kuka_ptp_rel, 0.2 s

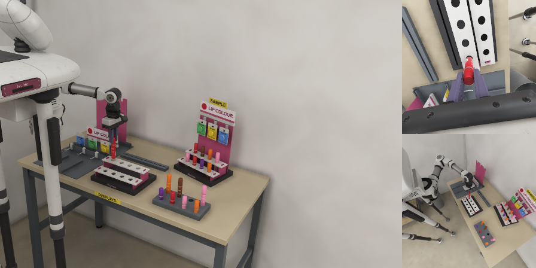R joints -59 101 86 131 80 86 17, 594 -48 193, 0 0 -100, -100 0 0, 20. Torso joints 670. Base. Camera -721 -1113 948, 84 38 -39, 44 -89 8

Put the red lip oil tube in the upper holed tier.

PTP_REL {A1 -0.03, A2 -0.38, A3 0.85, A4 0.36, A5 0.87, A6 -0.44, A7 -0.24}
GRIP(0.0)
